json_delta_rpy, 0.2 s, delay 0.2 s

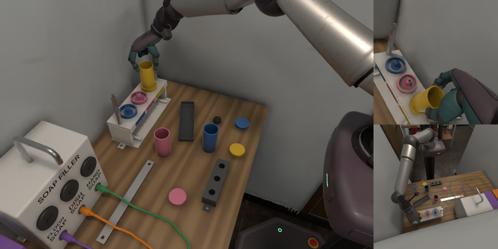R 753 -226 192, 0 0 -100, 90 43 0, 43, tips 15 16 124, 23 74 125, 6 74 125, -10 42 56, -22 41 51. Base. Camera 309 440 735, 27 -63 -73, -92 -39 0

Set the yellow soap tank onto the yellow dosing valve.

{"arm": {"position": {"x": 0.0, "y": 0.0, "z": 3.1}, "grip": 0.50, "thumb": {"thumb_x": -1.1, "thumb_y": -15.5, "thumb_z": 2.0}, "index": {"index_x": 1.2, "index_y": 9.1, "index_z": 1.0}, "middle": {"middle_x": 0.1, "middle_y": 9.2, "middle_z": 2.0}}}
